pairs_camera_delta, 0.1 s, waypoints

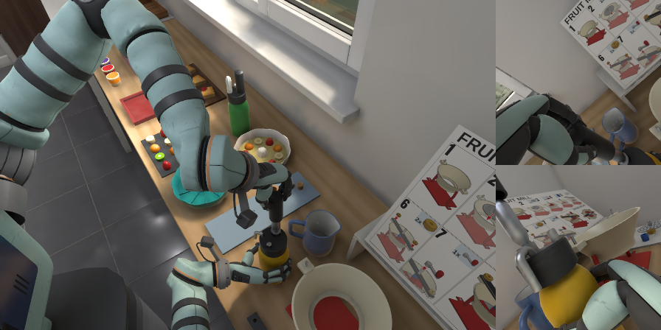R 62 205 740, 67 -42 62, 74 48 -48, 60, tips 12 4 104, 17 76 105, 3 78 105. L 51 65 587, 12 64 76, -78 53 -32, 20, tips 13 -23 104, 17 -57 105, 3 -55 105. Base. Camera 1594, -7 -65 -76

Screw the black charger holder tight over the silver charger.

R: position x=+0 y=+0 z=+0 rotation rx=-0.1 ry=-0.1 rz=+0.1 grip=-15 thumb thumb_x=+3 thumb_y=+42 thumb_z=-10 index index_x=-1 index_y=-28 index_z=-3 middle middle_x=+0 middle_y=-15 middle_z=-1 | L: position x=+0 y=+3 z=+4 rotation rx=-0.1 ry=-0.5 rz=+0.4 grip=-14 thumb thumb_x=+2 thumb_y=-18 thumb_z=-6 index index_x=+0 index_y=+13 index_z=-4 middle middle_x=+0 middle_y=+7 middle_z=-3 | base forward=+0 left=+0 turn_left=+0.0
